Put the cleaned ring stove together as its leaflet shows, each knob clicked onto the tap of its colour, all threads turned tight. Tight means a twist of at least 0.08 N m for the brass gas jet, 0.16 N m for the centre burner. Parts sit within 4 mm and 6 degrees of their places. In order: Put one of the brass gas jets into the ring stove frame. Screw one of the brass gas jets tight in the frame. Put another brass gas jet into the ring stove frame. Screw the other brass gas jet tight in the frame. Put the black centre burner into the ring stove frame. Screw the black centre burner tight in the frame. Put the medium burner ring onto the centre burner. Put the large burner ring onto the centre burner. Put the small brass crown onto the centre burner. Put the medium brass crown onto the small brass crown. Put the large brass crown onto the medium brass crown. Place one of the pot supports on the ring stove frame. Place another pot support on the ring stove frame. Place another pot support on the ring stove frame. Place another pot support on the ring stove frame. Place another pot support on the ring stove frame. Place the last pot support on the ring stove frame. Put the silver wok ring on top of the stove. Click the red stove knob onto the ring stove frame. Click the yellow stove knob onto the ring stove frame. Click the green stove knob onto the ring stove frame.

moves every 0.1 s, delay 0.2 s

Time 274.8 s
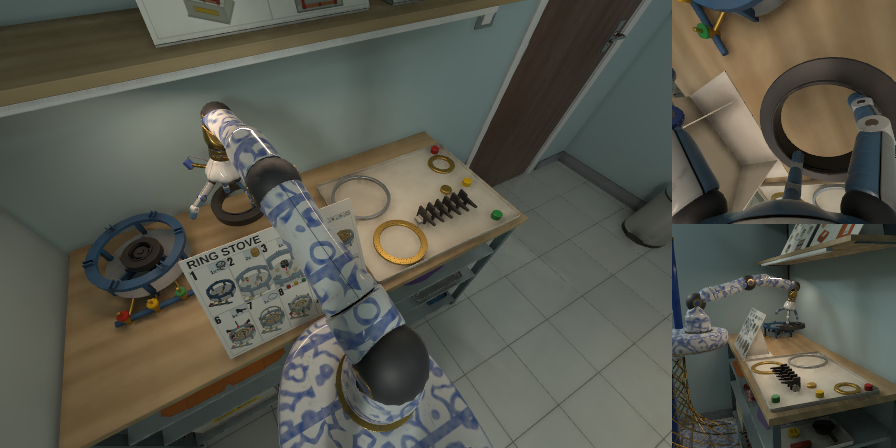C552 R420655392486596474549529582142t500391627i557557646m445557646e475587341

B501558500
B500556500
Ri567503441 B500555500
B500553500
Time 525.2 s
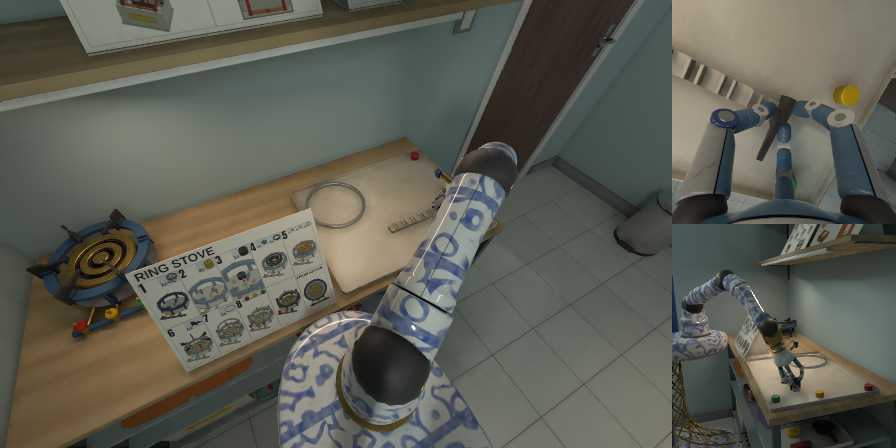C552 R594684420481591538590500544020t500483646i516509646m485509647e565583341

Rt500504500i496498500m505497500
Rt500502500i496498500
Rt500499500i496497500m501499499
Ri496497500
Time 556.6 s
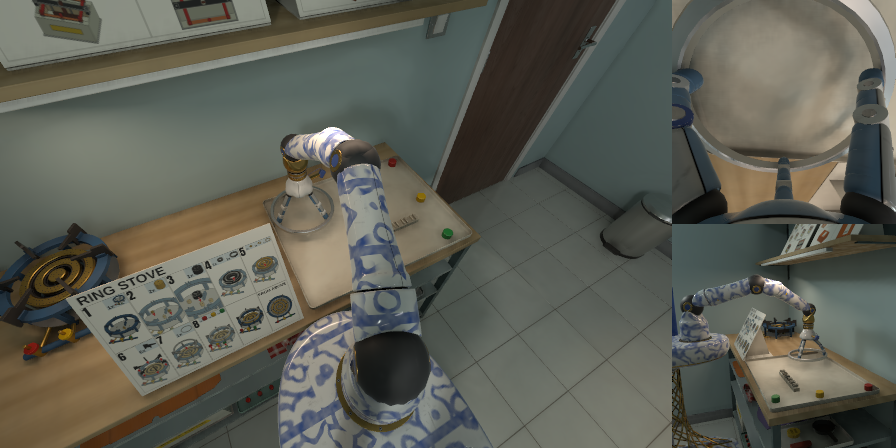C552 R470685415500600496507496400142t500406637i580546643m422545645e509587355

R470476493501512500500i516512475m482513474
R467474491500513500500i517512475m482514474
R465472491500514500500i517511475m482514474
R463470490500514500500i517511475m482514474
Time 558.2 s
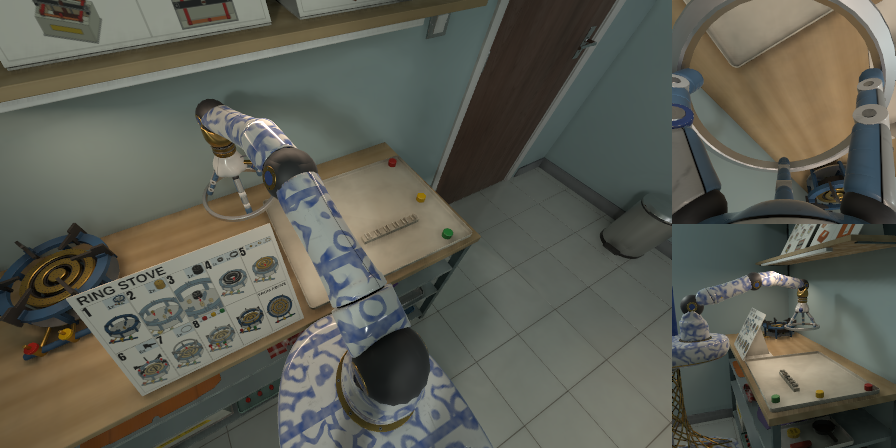C552 R427655404499600497449497414142t500406638i580546643m422545645e481586344

Rt500479485i516512475m482514474
Ri516512475m482514474
Ri516512475m482514474
Ri516512475m482514474
R500497500t500480485i516512475m482514474
Ri516512475m482514474 B500501500
Ri516512475m482514474 B500502500
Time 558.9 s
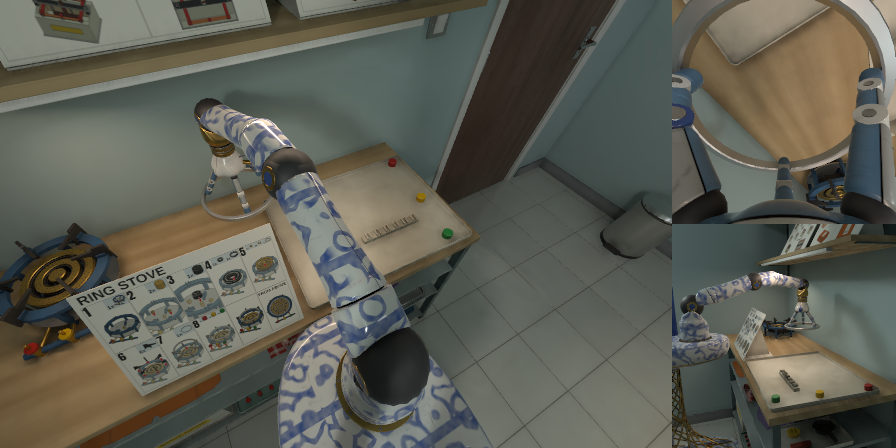C552 R427655403498600497449497414142t500406638i580546643m423545645e481585344

Ri516512475m482513474 B500504500
Ri517512475m482513474 B500506500
Ri517511475m482513474 B500508500
Ri517511475m482513474 B500508500
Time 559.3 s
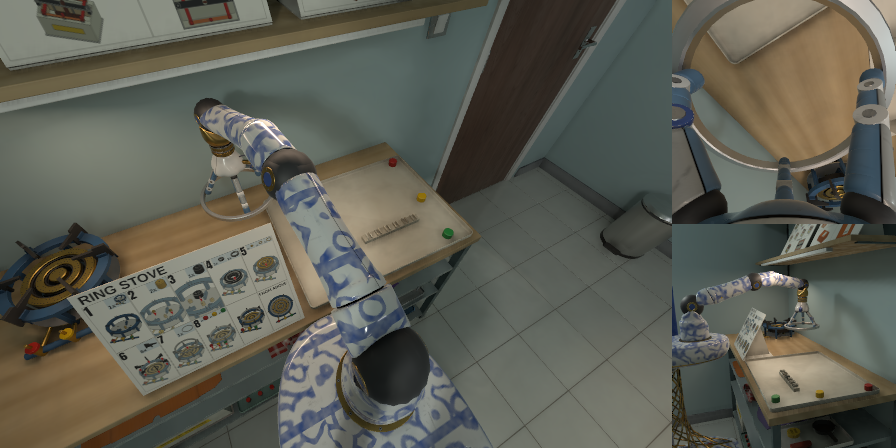C552 R426655404498600497449497414142t500407638i580547643m422545644e481586344

Ri517511475m482513474 B501509500
Ri517511475m482513474 B501510500
Ri517511475m482513474 B500511500
Ri517511475m482513474 B500511500
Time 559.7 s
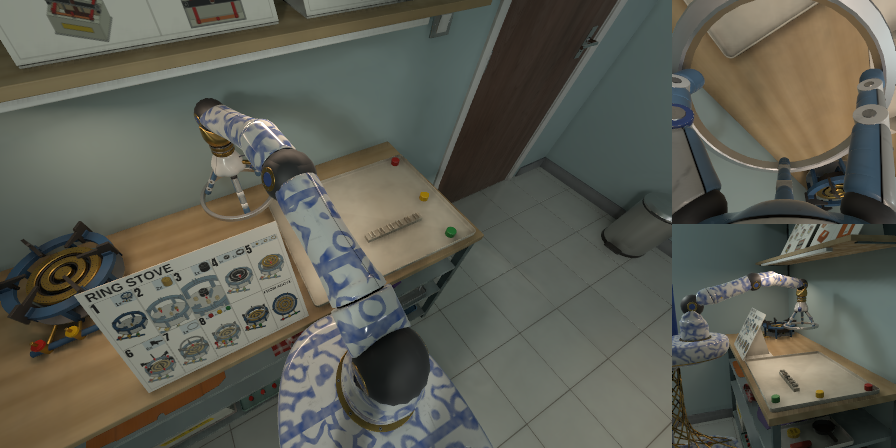C552 R426654404498600497449497414142t500407638i580547643m422545644e481586344

Ri517511475m482512474 B500511500
Ri517511475m482512474 B501510500
Ri517511475m482512474 B500509500
Ri517511475m482512474 B500508500
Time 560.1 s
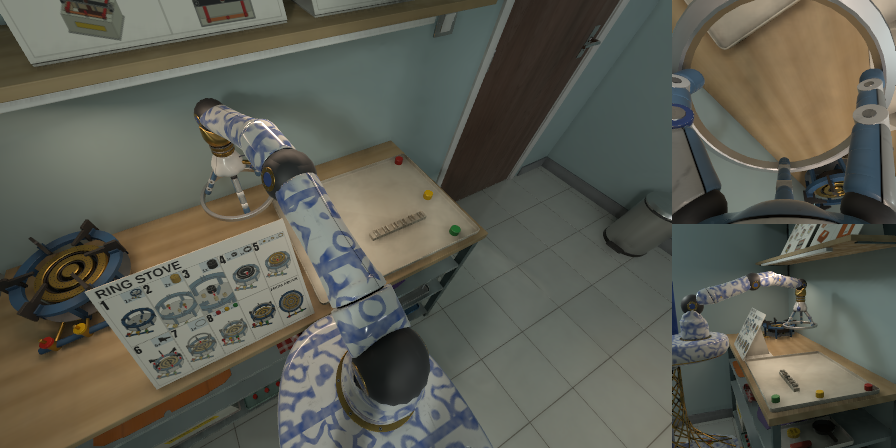C552 R427655404498600497449497414142t500407638i580547643m422545644e481586344

Ri517511475m482512474 B500507500
Ri517511475m482512474 B501506500
Rt500478485i517511475m482512474 B500505500
Ri517511475m482512474
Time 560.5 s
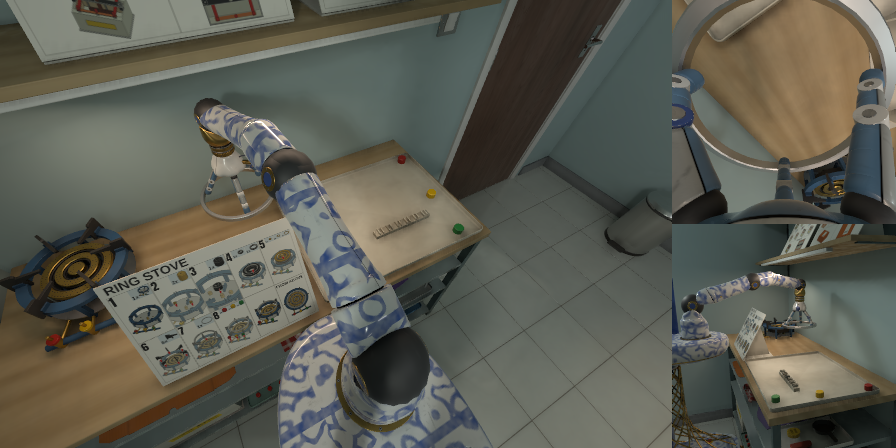C552 R427655404498600497449497414142t500407638i580547643m422545644e481586344

Ri517511475m482512474
Ri517511475m482512474 B500501500
Rt500479485i517511475m482513474 B500503500
Ri517511475m482513474 B501505500
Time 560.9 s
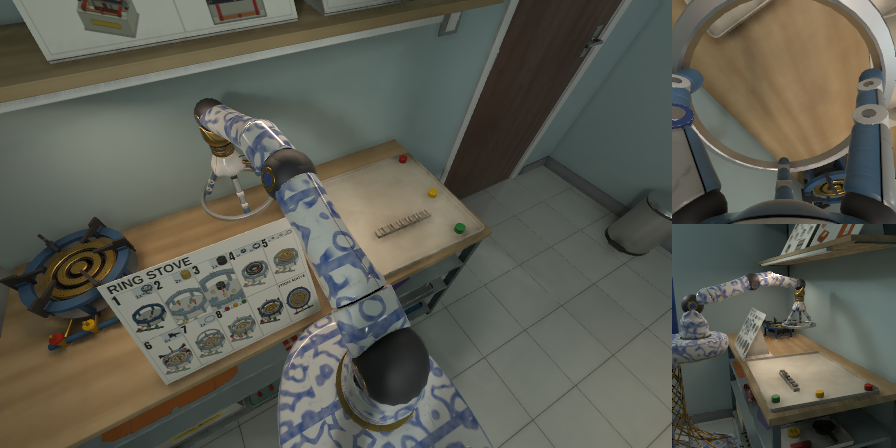C552 R426655404498600497449497414142t500406638i579546643m422545644e481586344

Ri517511475m482513474 B501506500
Ri517511475m482513474 B500507500
Ri517511475m482513474 B500508500
Rt500480486i517511475m482513474 B500509500
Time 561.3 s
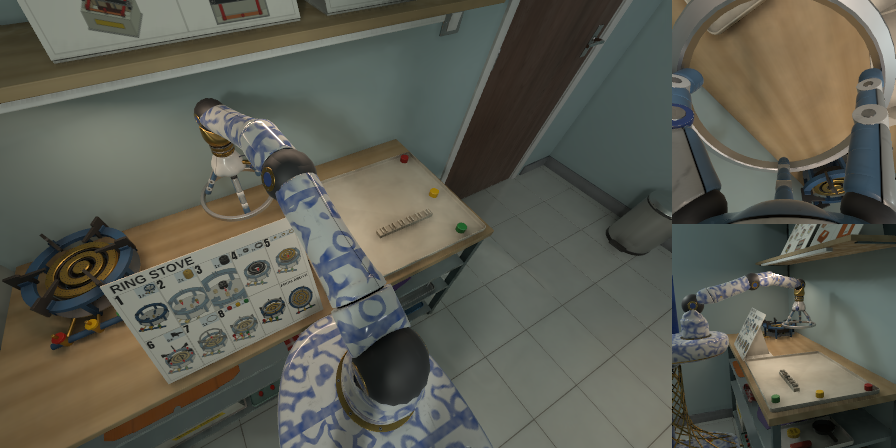C552 R427655404498600497449497414142t500406638i579546643m422545644e481586344

Ri517511475m482513474 B500510500
Ri517511475m482513474 B500511499
Ri517511475m482513474 B501511500
Ri517511475m482513474 B501510500
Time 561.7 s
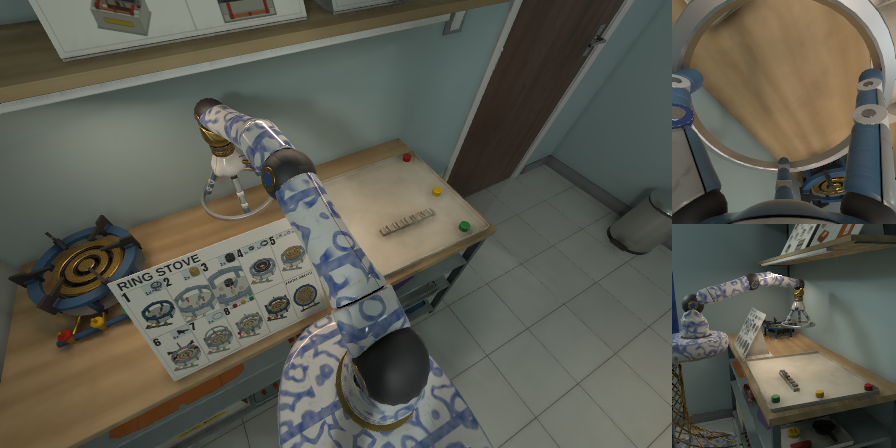C552 R426655404498600497449497414142t500406638i579546643m422545644e481586344

Ri517511475m482513474 B500510500
Ri517511475m482513474 B500509500
Ri517511475m482513474 B500508500
Ri517511475m482513474 B500507500
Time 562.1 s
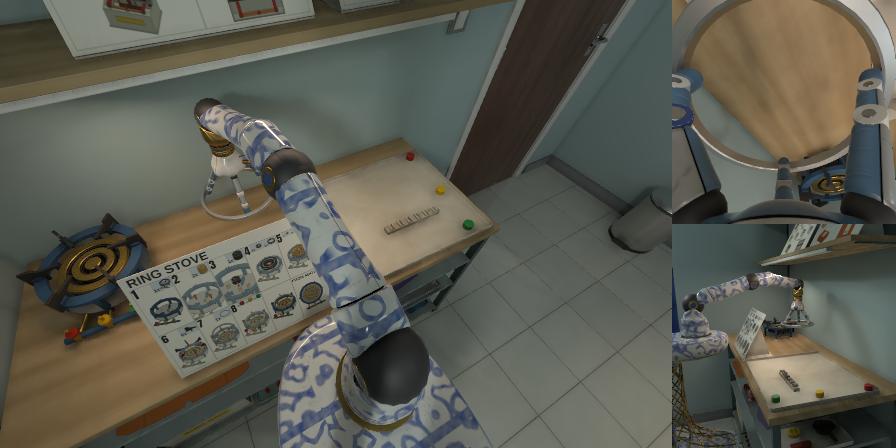C552 R426655404498600497449497414142t500406638i579546643m422545644e481586344

Ri517511475m482513474 B500506500
Ri517511475m482513474 B500504500
Rt500481486i517511475m482513474 B500503500
Ri517511475m482513474
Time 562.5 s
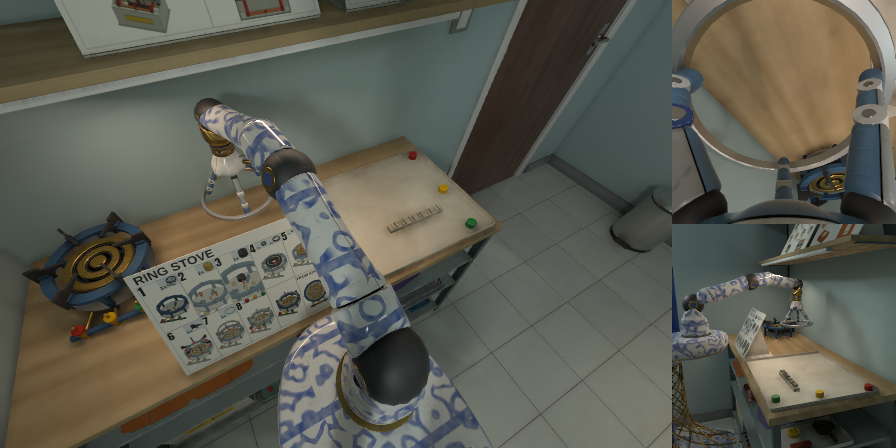C552 R427655404498600497449497414142t500406638i579546643m422545644e481586344

Ri517511475m482513474 B500501500
Ri518510475m482513474 B500502500
Ri518510475m482513474 B501505500
Ri518510475m482513474 B501506500
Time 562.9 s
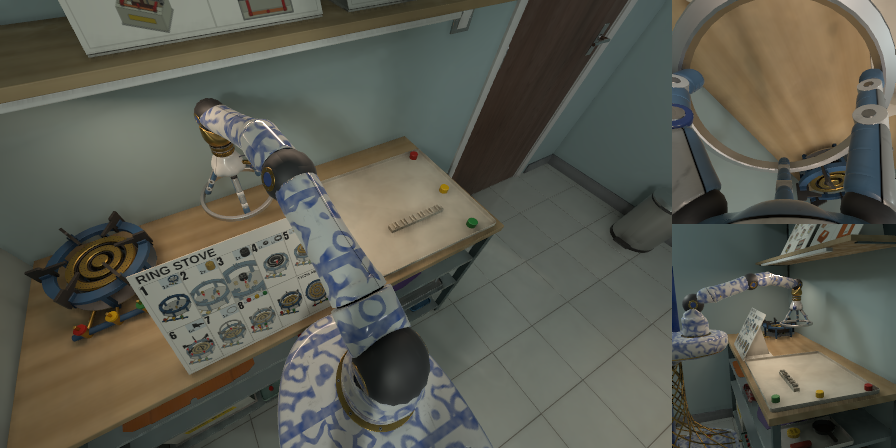C552 R426655404498600497449497414142t500407637i580546643m422545644e481586344

Rt500480487i518510475m482513474 B500507500
Ri518510475m482513474 B500508500
Ri518510475m482513474 B500510500
Ri517511475m482513474 B500511500
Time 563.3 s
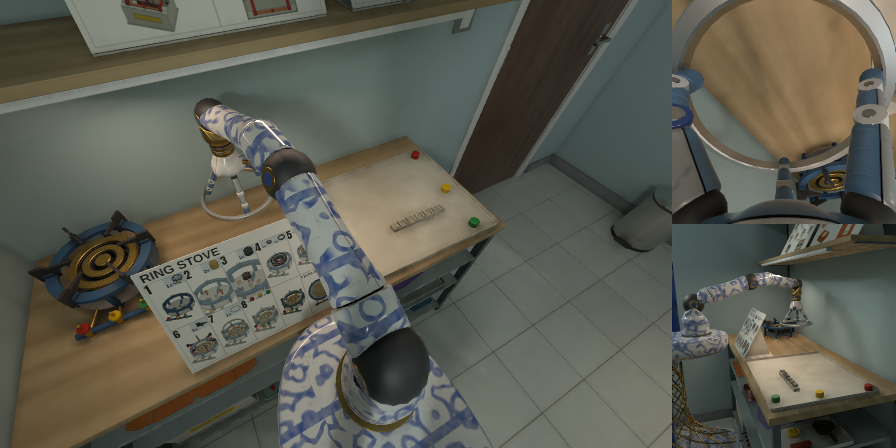C552 R426655404498600497449497414142t500407637i580546643m423545645e481586344

Ri517511475m482513474 B500511500
Rt500480486i517511475m482513474 B501510500
Ri517511475m482513474 B501510500
Ri517511475m482512474 B500510500
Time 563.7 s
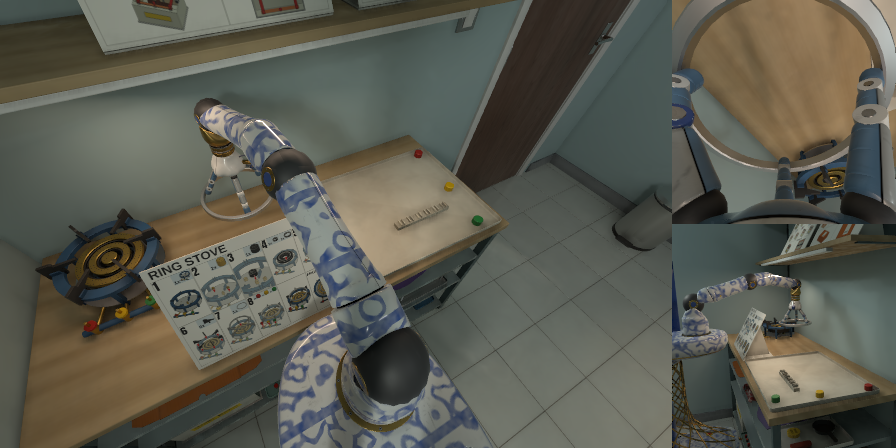C552 R426655404498600497449497414142t500407638i580546643m423545645e481586344

Ri517511475m482512474 B500509500
Ri517511475m482512474 B500508500
Ri517511475m482512474 B500507500
Ri517511475m482512474 B500506499
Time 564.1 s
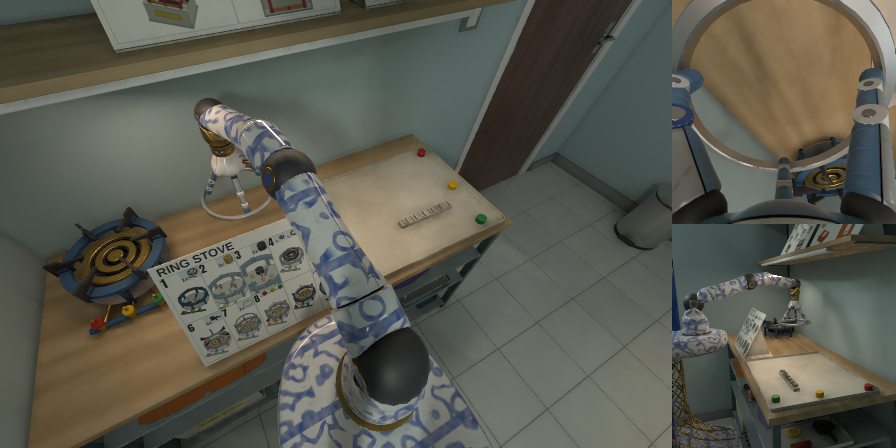C552 R426654404498600497449497414142t500407638i580546643m423545645e481586344

Ri517511475m482512474 B500504500
Ri517511475m482512474
Ri517511475m482512474 B500501500
Rt500479486i517511475m482512474 B500502500
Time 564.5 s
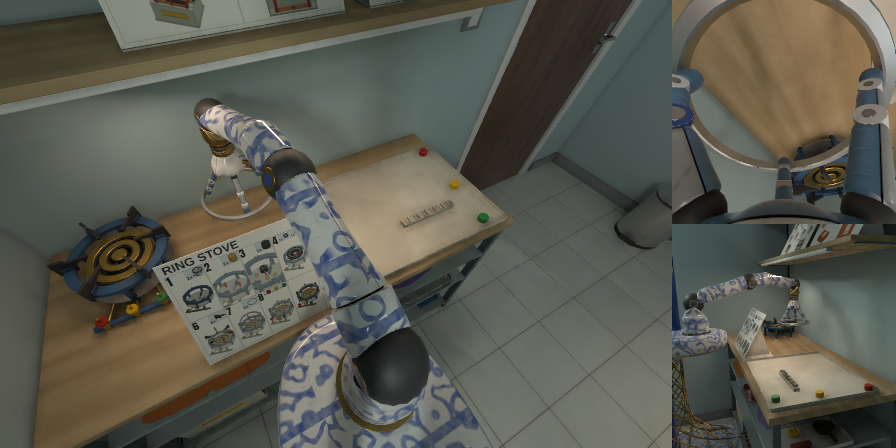C552 R427655404498600497449497414142t500407638i580546643m422545645e481586344

Ri517511475m482512474 B500503500
Ri517511475m482512474 B501505500
Ri517511475m482513474 B501506500
Ri517511475m482513474 B500508500
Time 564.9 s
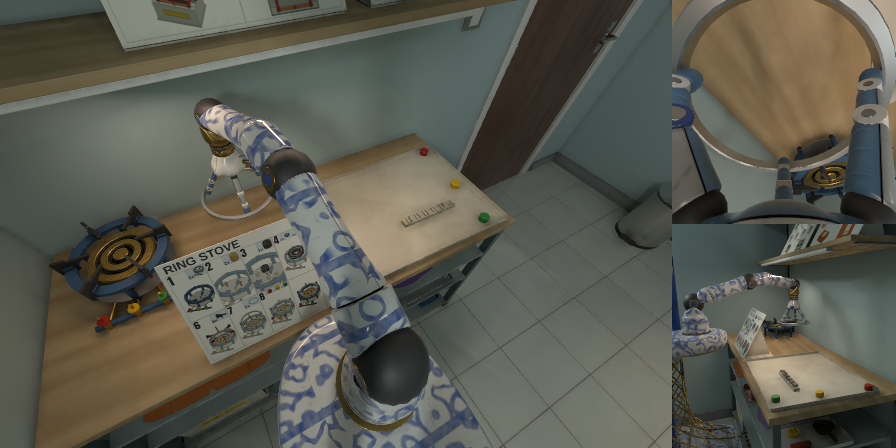C552 R427655404498600497449497414142t500406638i580546643m422545645e481586344

Rt500480485i517511475m482513474 B500509500
Ri517511475m482513474 B500510500
Ri517511475m482513474 B500510500
Ri517511475m482513474 B500510500
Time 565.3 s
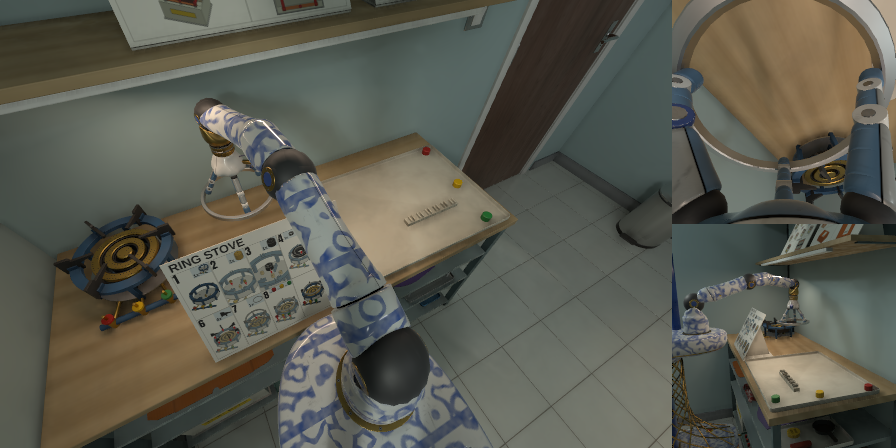C552 R426654404498600497449497414142t500406638i580546643m422545645e481586344

Ri517511475m482513474 B501510500
Ri517511475m482513474 B501511500
Ri517511475m482513474 B500510499
Ri517511475m482513474 B500509500
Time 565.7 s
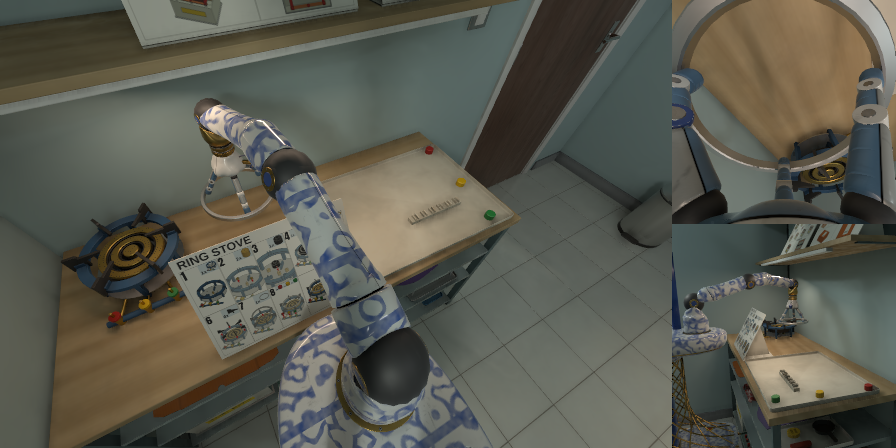C552 R426655404498600497449497414142t500406638i580546643m422545645e481586344

Ri517511475m482513474 B500508500
Ri517511475m482513474 B500507500
Ri517511475m482513474 B500505500
Ri517511475m482513474 B500504500
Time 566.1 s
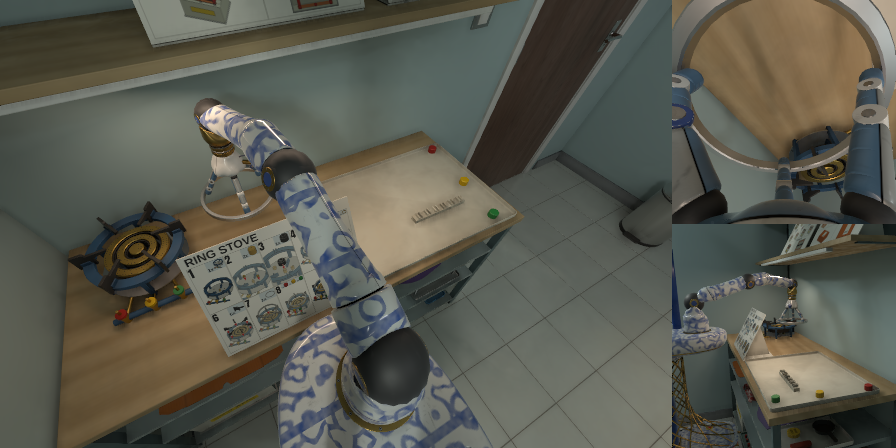C552 R427655404498600497449497414142t500406638i580546643m422545645e481586344

Ri517511475m482513474
Ri517511475m482513474
Ri517511475m482513474 B501501500
Ri517511475m482513474 B501503500
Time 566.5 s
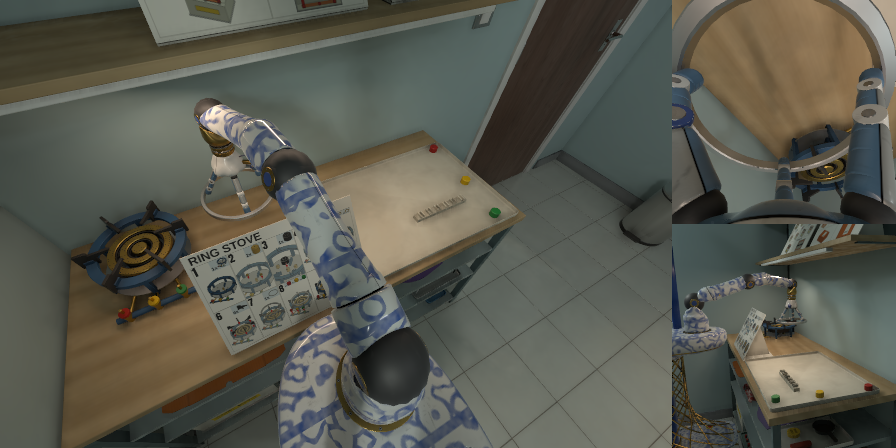C552 R427655404498600497449497414142t500406638i580546643m422545645e482586344

Ri517511475m482513474 B500505500
Ri517511475m482513474 B500507500
Ri517511475m482513474 B500508500
Ri517511475m482513474 B500509500
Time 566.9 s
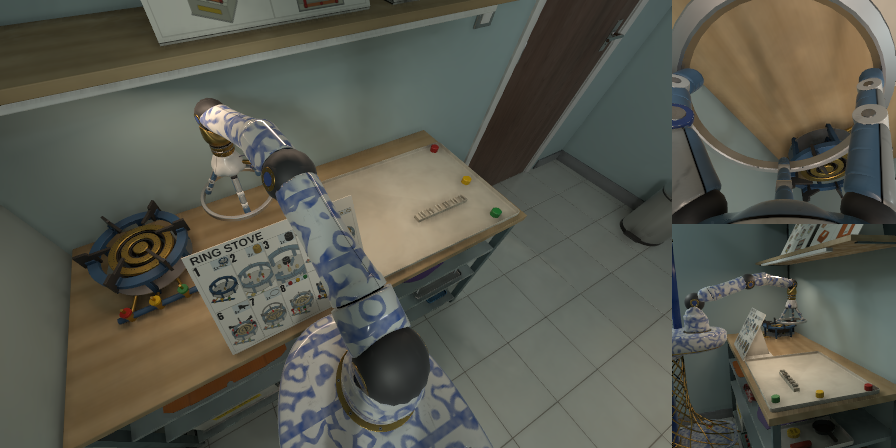C552 R427655404498600497449497414142t500406638i580546643m422545645e481586344

Ri517511475m482513474 B500510500
Ri517511475m482513474 B500510500
Rt500479485i517512475m482512474 B501510500
Ri517512475m482512474 B501511500
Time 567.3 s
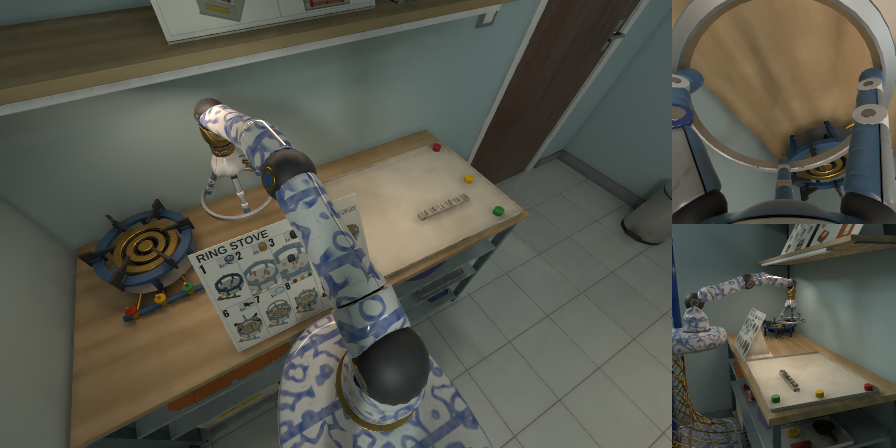C552 R426655404498600497449497414142t500406638i580546643m422545645e481586344

Ri517511475m482513474 B500511500
Ri517511475m482513474 B500510500
Ri517511475m482513474 B500509500
Ri517511475m482513474 B500508500
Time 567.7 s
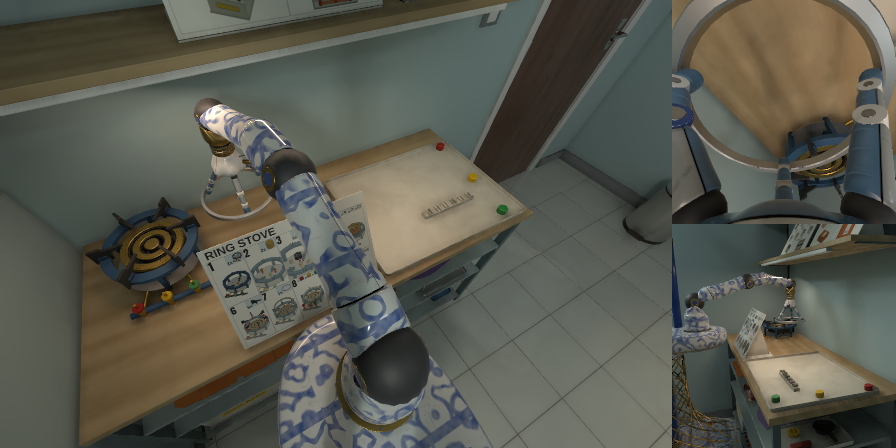C552 R427655404498600497449497414142t500406638i580546643m422545645e481586344

Ri517511475m482513474 B500506500
Ri517512475m482513474 B501505500
Ri517512475m482513474 B500504500
Ri517511475m482513474
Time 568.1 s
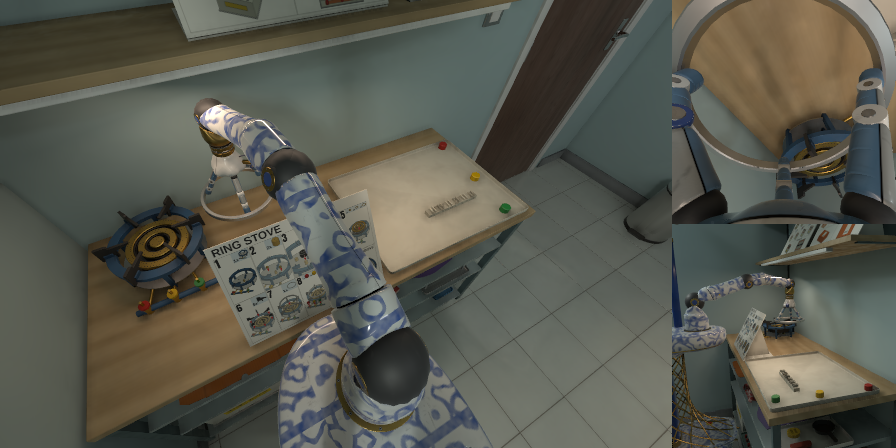C552 R427655404498600497449497414142t500406638i580546643m422545645e481586344

Ri517511475m482513474
Ri517511475m482513474 B500501500
Ri517511475m482513474 B501503500
Ri517512475m482513474 B501505500
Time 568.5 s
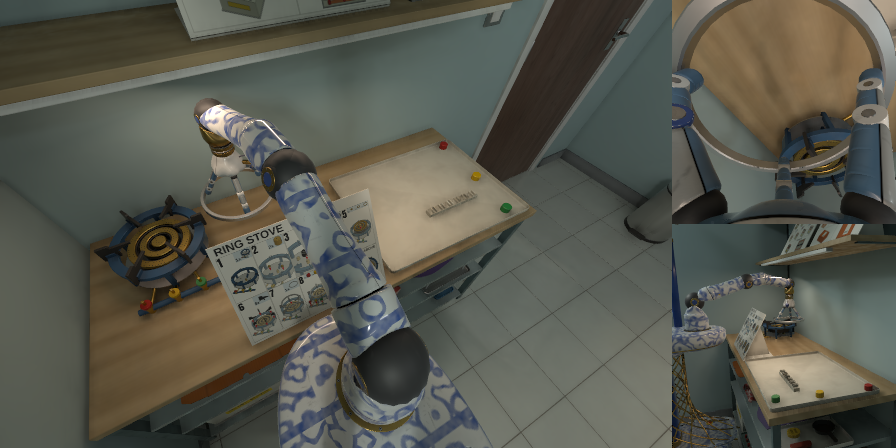C552 R426655404498600497449497414142t500406638i580546643m422545645e481586344

Ri517512475m482513474 B500507500
Ri517511475m482513474 B500508500
Ri517511475m482513474 B500509500
Ri517511475m482513474 B500510500
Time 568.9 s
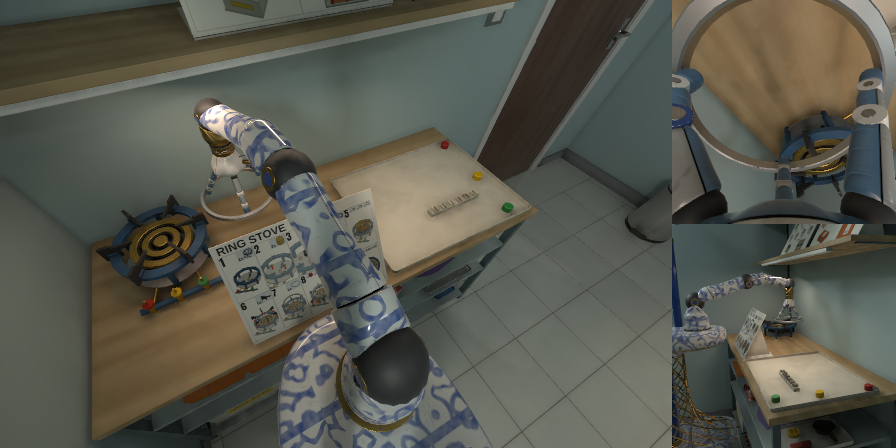C552 R426655404498600497449497414142t500406638i580546643m422545645e481586344

Ri517512475m482513474 B500510500
Ri517512475m482513474 B501511500
Ri517512475m482513474 B501511500
Ri517511475m482513474 B500510499
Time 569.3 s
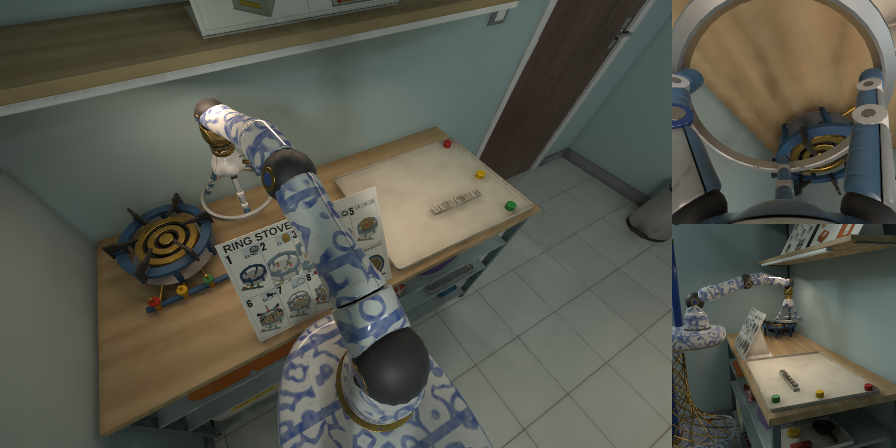C552 R427655404498600497449497414142t500407638i580546643m422545645e481586344

Ri517511475m482513474 B500509500
Ri517511475m482513474 B500509500
Ri517512475m482513474 B500508500
Ri517512475m482513474 B500507500
